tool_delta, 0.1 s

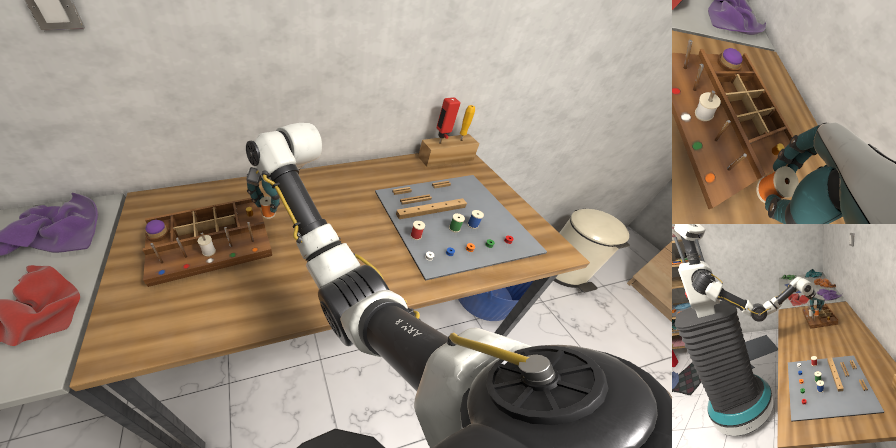R -156 513 589, 0 100 0, -80 0 60, 25, tips 16 27 124, 24 67 125, 6 67 125, -10 42 56, -22 41 52. Base. Head -37 43. Camera 1452, 1 70 71, 100 -2 0

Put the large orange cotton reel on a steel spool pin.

R522524499499501488485t500506499i500498500m500496499r500499500l500500501 B500500500 E501500
